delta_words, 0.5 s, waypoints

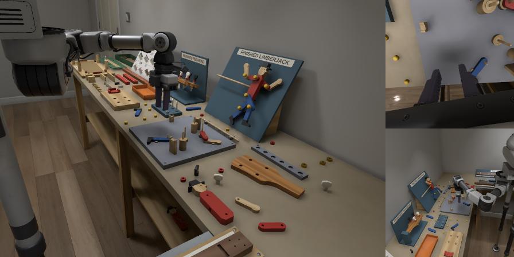R -97 324 877, -4 100 -5, 68 -1 -73, 33. Base. Camera 440, 2 43 90, 100 -5 0

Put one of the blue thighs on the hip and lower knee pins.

R left 9 away 107 tipnear 2 ccw 46 tipleft 1 B500500500
